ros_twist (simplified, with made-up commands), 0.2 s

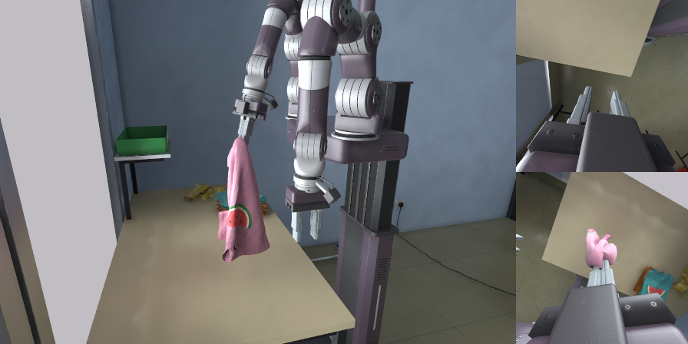R 346 27 440, 26 10 -96, 57 -82 7, 3. L 259 326 262, 0 0 -100, -100 -1 0, 37. Base. Camera 556 961 639, -25 -92 -30, -96 27 0

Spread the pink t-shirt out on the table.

right_twist: {linear: {x: 0.077, y: 0.007, z: -0.104}, angular: {x: 0.07, y: -0.08, z: 0.01}}
right_gripper: {position: 0.000}
left_twist: {linear: {x: 0.000, y: 0.000, z: 0.000}, angular: {x: 0.00, y: 0.00, z: 0.00}}
left_gripper: {position: 0.037}
cmd_vel: {linear: {x: 0.000, y: 0.000}, angular: {z: 0.00}}
